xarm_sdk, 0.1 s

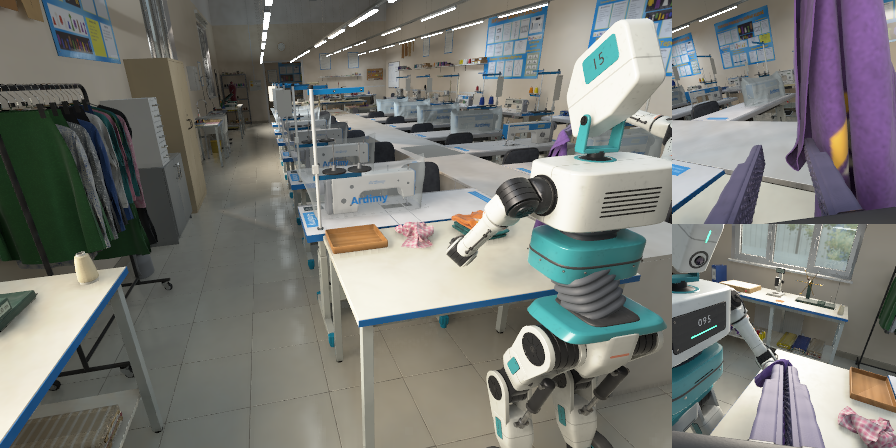R 446 -222 505, -28 92 -28, 96 29 0, 3. L 503 -184 230, 49 -87 -7, -87 -49 0, 45. Base. Camera -823 889 743, 92 -14 -37, -17 -98 -5
right.set_servo_cartesian([445.9, -222.2, 504.7, 179.5, -73.9, 107.5])
right.set_gripper_position(23)
left.set_servo_cartesian([502.6, -183.6, 230.0, 176.5, -86.0, -57.0])
left.set_gripper_position(299)
base.move(0.0, 0.0, 0.0)

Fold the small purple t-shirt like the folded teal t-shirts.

right.set_servo_cartesian([446.7, -221.6, 504.6, 179.6, -73.9, 112.4])
right.set_gripper_position(37)
left.set_servo_cartesian([503.5, -184.4, 229.0, 176.3, -86.0, -56.8])
base.move(-0.1, 0.0, 0.0)
